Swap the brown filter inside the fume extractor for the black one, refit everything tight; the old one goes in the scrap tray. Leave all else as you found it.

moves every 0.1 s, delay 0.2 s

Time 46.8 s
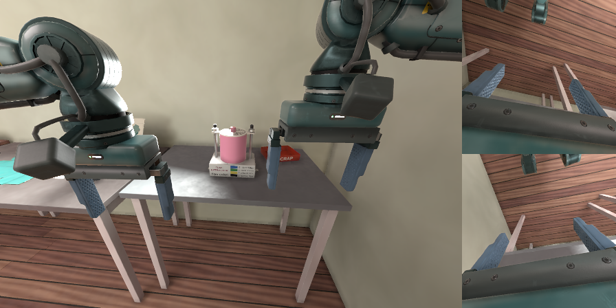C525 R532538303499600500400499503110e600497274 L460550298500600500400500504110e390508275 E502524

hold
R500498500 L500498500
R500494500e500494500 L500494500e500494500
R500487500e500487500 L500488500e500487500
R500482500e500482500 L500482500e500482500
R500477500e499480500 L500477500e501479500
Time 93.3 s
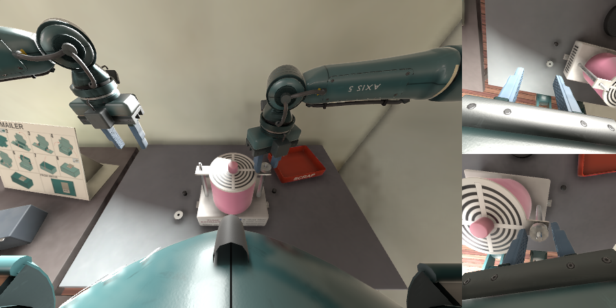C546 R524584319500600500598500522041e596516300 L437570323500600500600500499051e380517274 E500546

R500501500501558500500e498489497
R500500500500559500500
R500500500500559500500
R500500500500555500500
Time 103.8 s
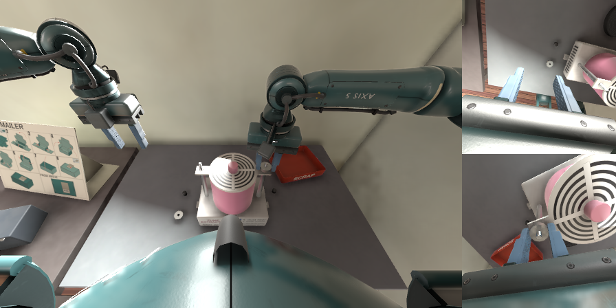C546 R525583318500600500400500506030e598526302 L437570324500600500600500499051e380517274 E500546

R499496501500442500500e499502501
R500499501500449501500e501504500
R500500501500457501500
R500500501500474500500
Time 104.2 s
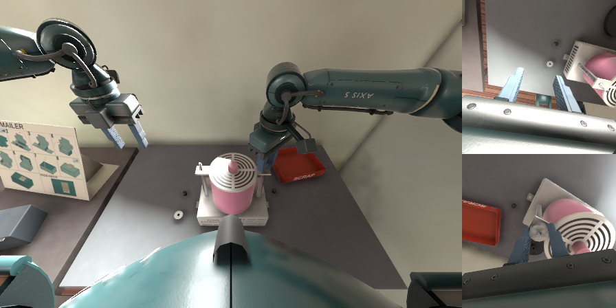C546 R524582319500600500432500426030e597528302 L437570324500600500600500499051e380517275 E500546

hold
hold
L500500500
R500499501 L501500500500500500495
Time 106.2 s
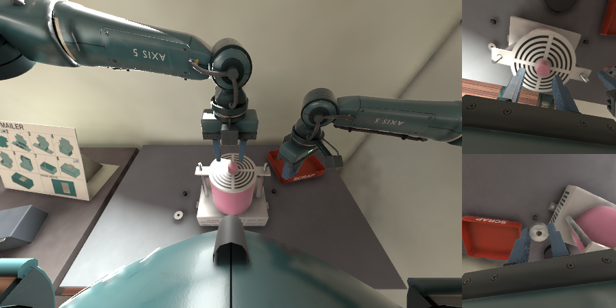C546 R546597322500600499415500448030e613535291 L501575318500600500600500499046e427506304 E500546

R518549503500527500500
R516549502500524500500
R511545501501517500500
R507540500500510500500
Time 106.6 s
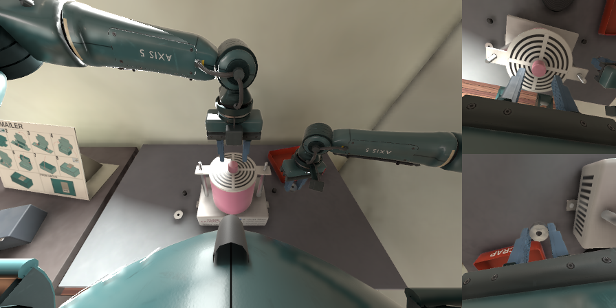C546 R554619323500600500401500487030e617543287 L502575318500600500600500499046e430506305 E500546

R503529500500504500500
R501518500
R499513500
R499511500
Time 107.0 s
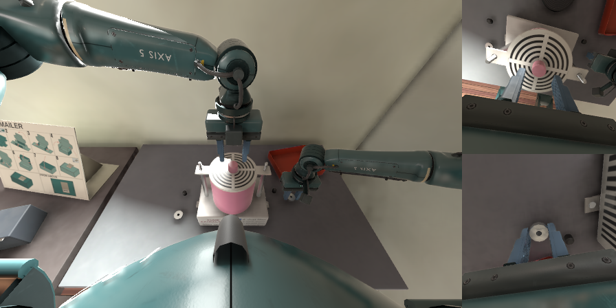C546 R557634323500600500400500500030e616551286 L502575318500600500600500499046e429506305 E500546

R500506500
hold
hold
R500501500500500500521 L500509500
R500500500 L500516501
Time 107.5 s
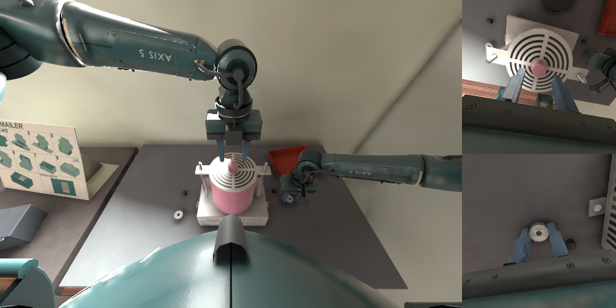C546 R557638323500600500400500500030e616553287 L502575318500600500600500499046e429506305 E500546

L500517501
L500515500
L500513500
L500510500
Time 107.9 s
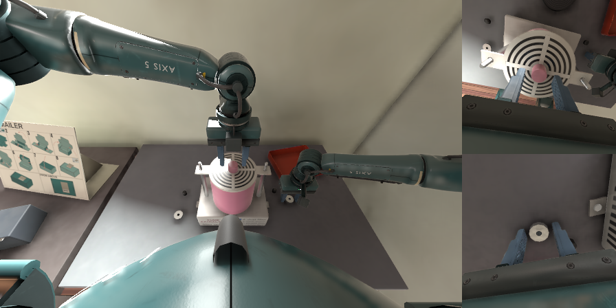C546 R557638323500600500400500500048e615553286 L502580318500600500600500499046e430509306 E500546

L500506500
hold
hold
L500500500500500500460
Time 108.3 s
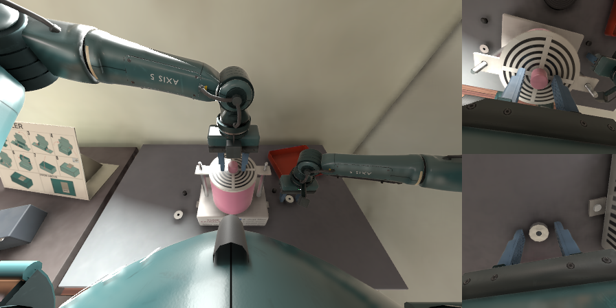C546 R557638323500600500400500500051e615553286 L502585318500600500600500499046e430511307 E500546

L500500500500500500460
L500500500500500500460
L500500500500500500464
hold
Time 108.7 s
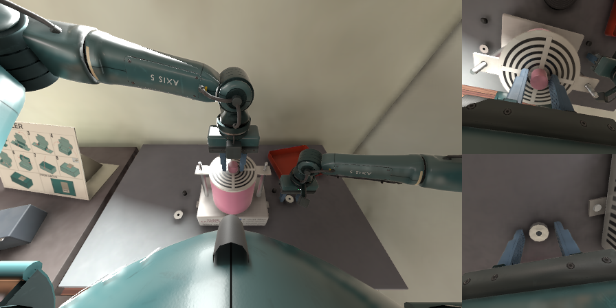C546 R557638323500600500400500500051e616553287 L502585318500600500600500499032e430511307 E500546

hold
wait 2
L500491500
R500499500 L500482500
R500493500 L500477500
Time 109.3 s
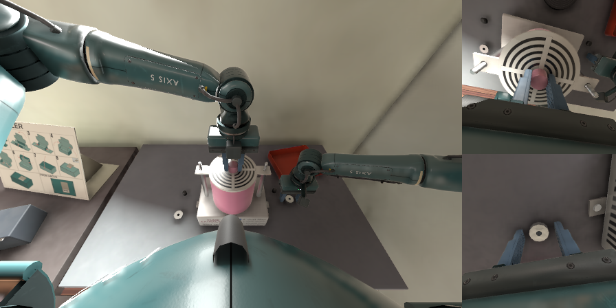C546 R557638323500600500400500500051e616553286 L502585318500600500600500499025e430511307 E500546

R500484500500501500500e502489500 L499474501
R498470500500504500500 L495472504
R494458500500508500490 L489473509
R488452499500515500500 L478484519
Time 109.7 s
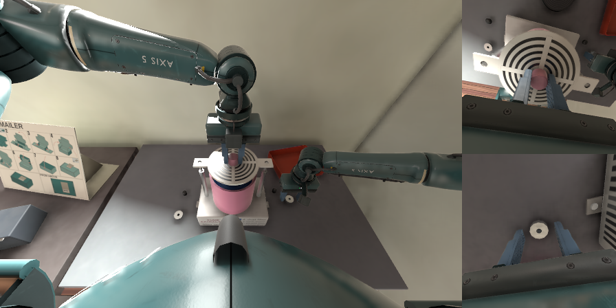C546 R557635323500600500400500501051e616551286 L502576318500600500600500499025e429507305 E500546

R483451499500522500500 L468495528
R480451499499526499500 L462503532
R480452498499526499500 L462506533
R479453498500526500500 L464513532
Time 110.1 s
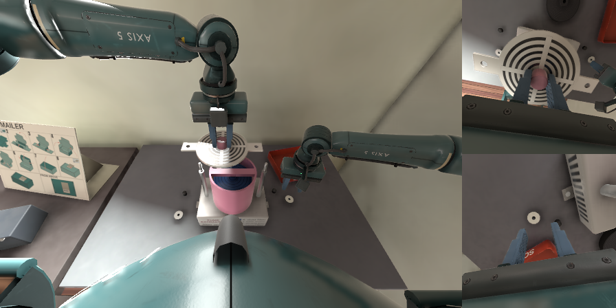C546 R552614323500600501403499523041e617544287 L493569326500600500600500499025e422506303 E500546

R478452499500527500500e486476513 L466521529
R476453499500527500500 L472532524e488517501
R473455498500527500500 L478540520500500500500e493517503
R468460498500528500500 L481544517
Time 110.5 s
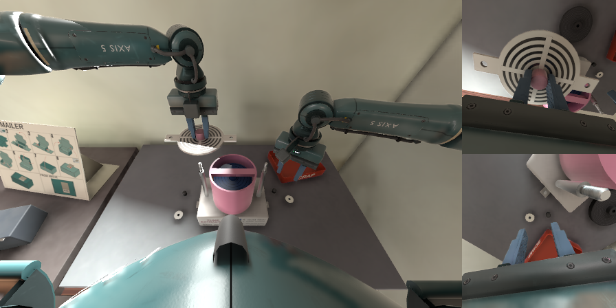C546 R543593322500600500420500559041e611535292 L476574340500600500600500499025e412512302 E500546

R463468498500528500500 L482544516
R456483497500528500500 L482545516
R452499496500527500500 L483544515
R452511497500526500500 L483544515
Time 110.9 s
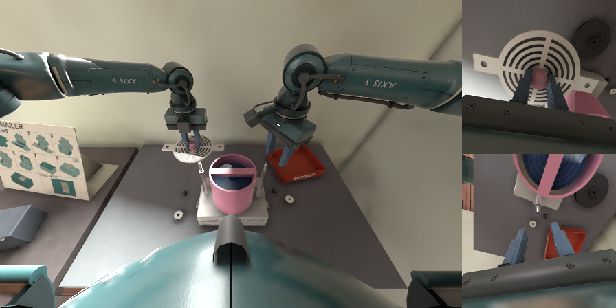C546 R528575321500600500451500587041e600525300 L467593348500600499600500499025e410522303 E500546

R455518497501525500500 L482545515
R467517498501519501500 L483545514
R479512499501513501500 L486545513
R490506499 L491541509
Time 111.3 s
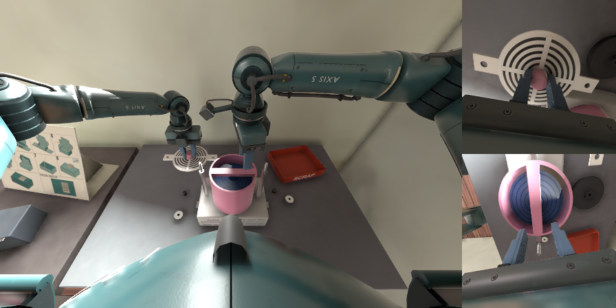C546 R508578319501600500489500599041e582524308 L460613354500600499600500499025e410533305 E500546

L495536505
L498526502
R501500500 L500517501
L500512500
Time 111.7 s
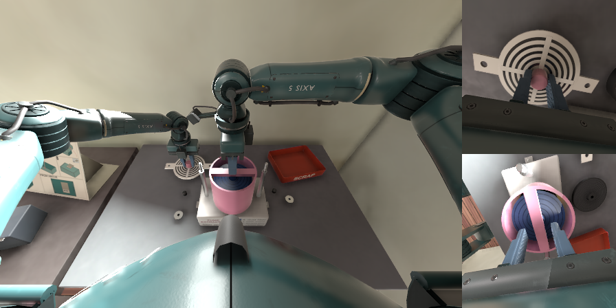C546 R502581319500600500500500600041e576525310 L455632358500600499600500499025e412544306 E500546

L500510500
L500506500
hold
hold
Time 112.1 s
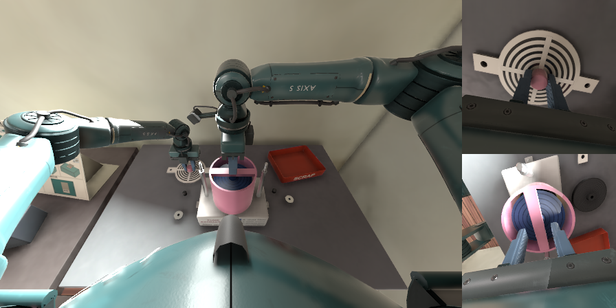C546 R502581319500600501500499600041e576525310 L455638358500600500600500499025e414548307 E500546

R500506500499501500500 L500501499500500500521e501497501
R501512500 L500500499
R501513500
R500511500
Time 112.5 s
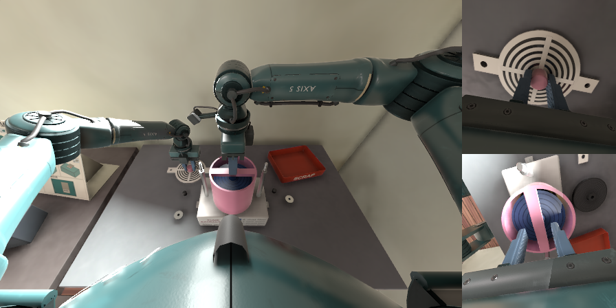C546 R502582319500600500500500600041e576525310 L455638358500600500600500499026e414547307 E500546

R500510500
R500510500
R500506500
hold
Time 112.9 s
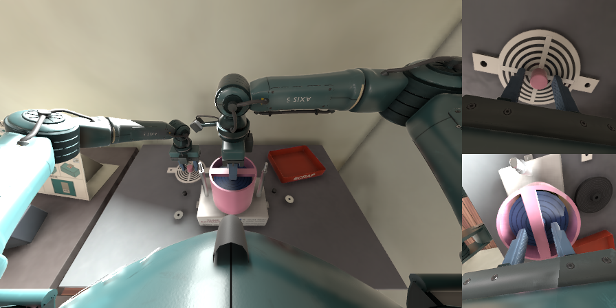C546 R502588319500600500501500600041e577528311 L455638358500600500600500499046e414547307 E500546

hold
R500500500500500500460
hold
hold
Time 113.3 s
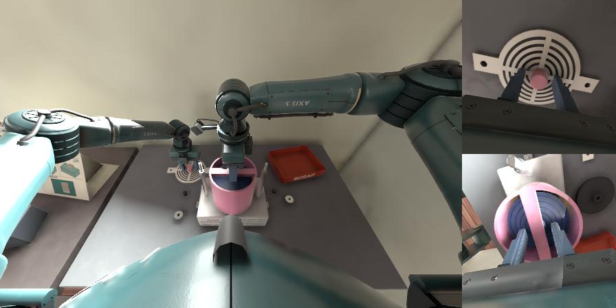C546 R502589319500600500501500600041e577529311 L455638358500600500600500499046e414547307 E500546

hold
hold
hold
hold
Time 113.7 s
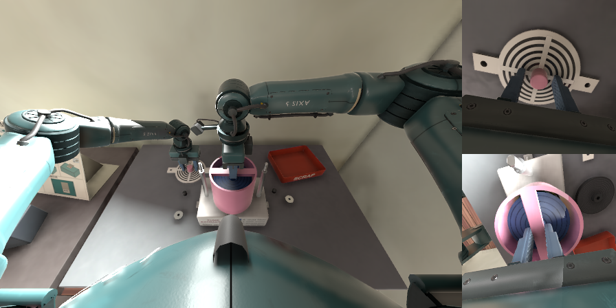C546 R502589319500600500501500600020e577529311 L455638358500600500600500499046e414547307 E500546

hold
R500490500
R500479500
R499467500
R500460500 L500498500
R500457501e499477495 L500489500
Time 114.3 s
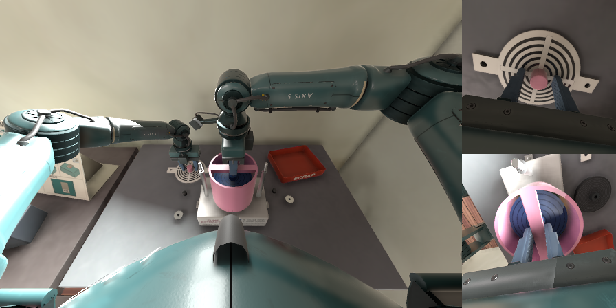C546 R502584319500600499501501600020e577527310 L455638358500600500600500499046e414547307 E500546

R500459500e498478495 L501478499
R499460500e498480495 L504465496
R500460500e497479494 L509457491
R501455500 L518456485
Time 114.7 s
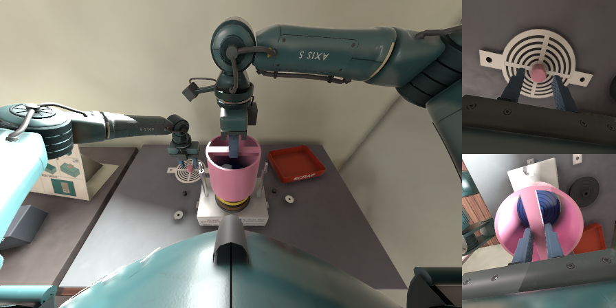C546 R502566319500600499501501600020e576518308 L455631358500600500600500499046e413544306 E500546

R505452499 L524460479
R518458498e513478487 L527460476
R533471496e528480482 L527461476
R545485495e540492481 L529461476
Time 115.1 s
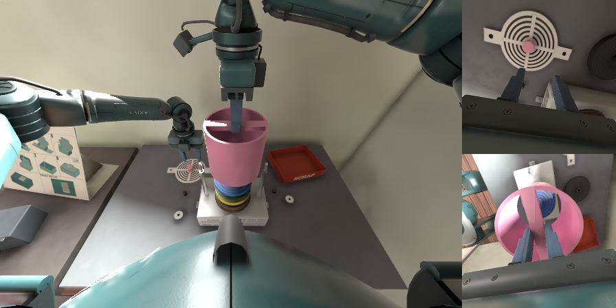C546 R504547318500600499501501600020e576509305 L464612351500600500600500499046e410533305 E500546

R551495495e545503481 L528462476
R553499495e546504476 L528464475
R553500494e545502471 L530467474
R552505493e542509472 L533475470
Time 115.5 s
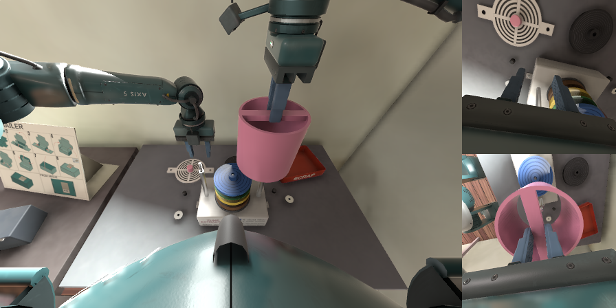C546 R524542316500600500501500600020e591505297 L476595340500600500600500499046e412523304 E500546

R550513494e540517473 L537484467
R543525496 L538494467
R538535496 L536499469
R533539496 L527502477
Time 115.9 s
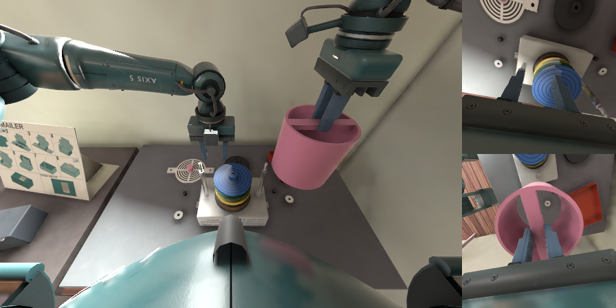C546 R547546314500600500501500600020e611510285 L491586327500600500600500499046e420515305 E500546

R532540496 L517504484
R531541496 L508503492
R531540496
R531541496 L500500500
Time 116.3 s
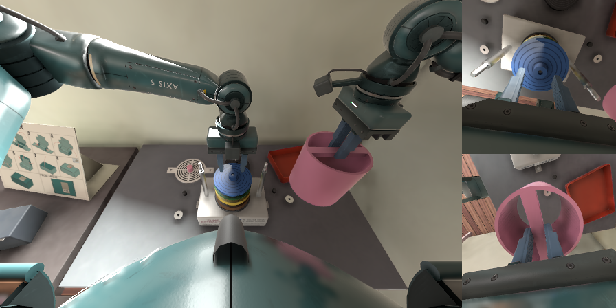C546 R562565312500600500501500600020e623522275 L502586318500600500600500499046e429513307 E500546

R531541496
R530540497
R528541497
R521540497
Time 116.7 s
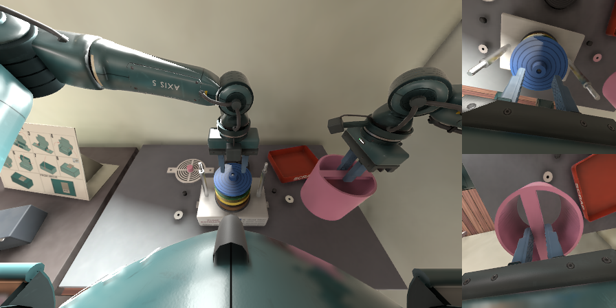C546 R576584311500600500501500600020e631533262 L502587317500600500600500499046e430514308 E500546

R513537498
R505527499
R501518500
R500512500
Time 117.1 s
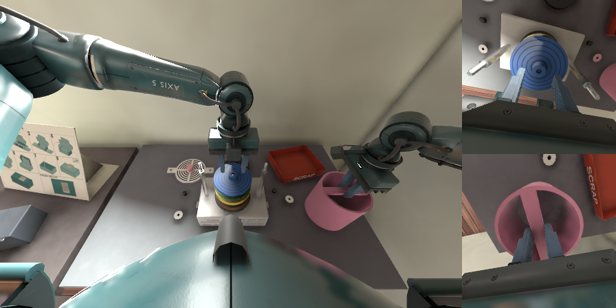C546 R584602310500600500501500600020e634538254 L502587318500600500600500499046e430514308 E500546

R500509499
R499504500
hold
hold
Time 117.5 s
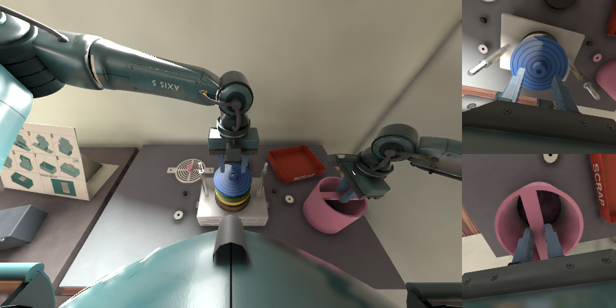C546 R585608310500600500501500600020e634540255 L502587318500600500600500499046e430514308 E500546

hold
R500501500500500500520 L500506500
R500500500 L500512501
L500513501
L500511500
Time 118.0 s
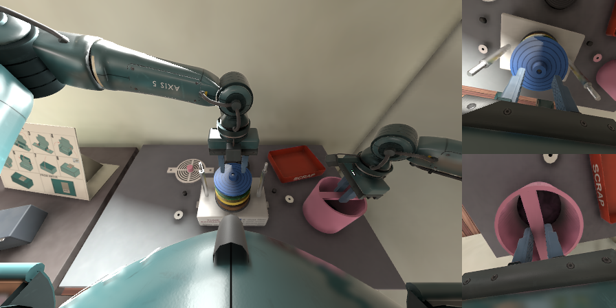C546 R584608310500600500501500600024e634540255 L502588318500600500600500499046e430514308 E500546

L500510500
L500510500
hold
L500502500
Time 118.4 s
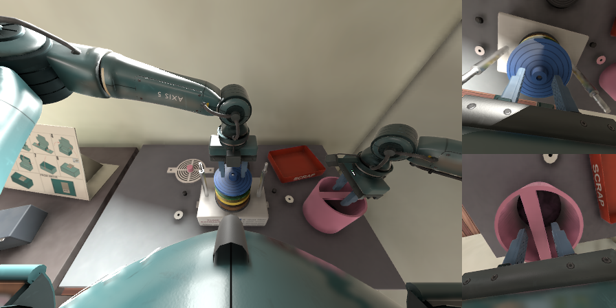C546 R584608310500600500501500600040e634540255 L502593318500600500600500499046e431517309 E500546

hold
L500500500500500500460
L500500500500500500460
L500500500500500500460
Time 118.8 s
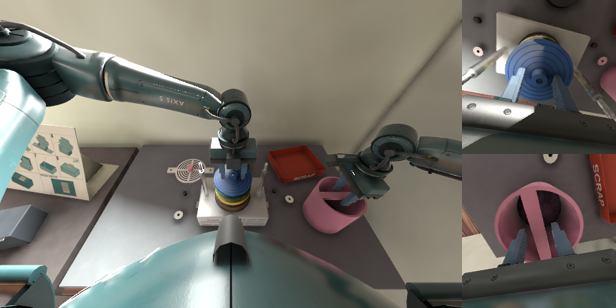C546 R584608310500600500501500600040e634540255 L502594318500600500600500499046e431518309 E500546

L500500500500500500465
hold
hold
hold
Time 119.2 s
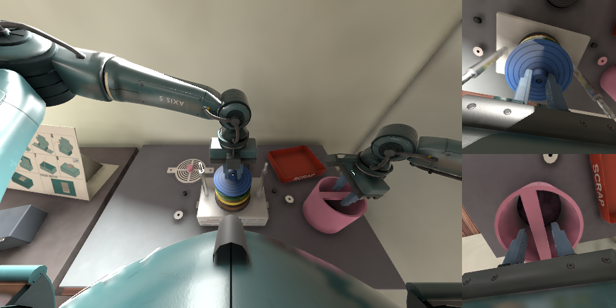C546 R584608310500600500501500600040e634540255 L502594318500600500600500499024e431518309 E500546

hold
R500492500 L500495500
R499483500 L500490500
R492472501500504500500 L500485500
R482464502500510500505e497489512 L500479500e499485495
R468467503500517500500 L500467500e498481493
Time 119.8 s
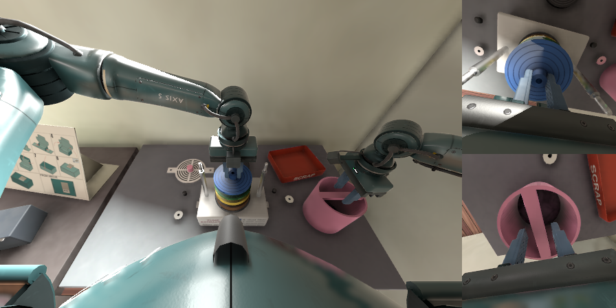C546 R584604310500600500501500600040e634539255 L502592318500600500600500499024e430517309 E500546

R456473504500523500500 L497457500
R452478505500525500500 L485459500
R451478506500526500500 L472468500
R450478506500527500500 L459482500
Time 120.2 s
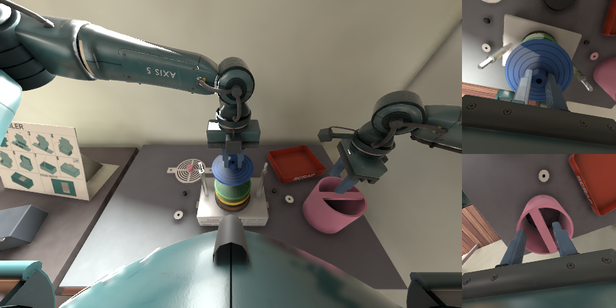C546 R571590311500600500525500597045e630534265 L501579318500600500600500499024e429510306 E500546

R450478506500527500500e468480541 L450494501
R451479505500526500500e465478537 L447500501
R450480505500527500500e461479535 L447502501
R448485506501527500500 L449507501
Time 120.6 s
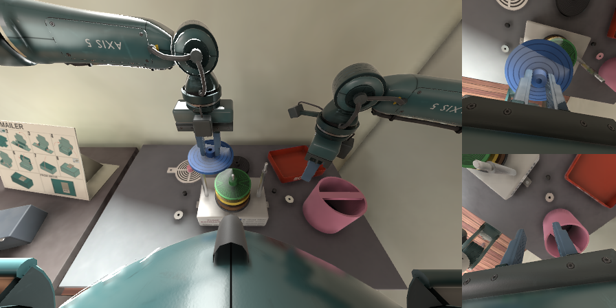C546 R549580314500600500560500580045e618527284 L485570318501600500600499499024e413507299 E500546

R447492506501527500500 L451515501
R447499506500527501500 L459528501
R449506506500527501500 L467538501
R455518505501527500500 L471543501e481520487
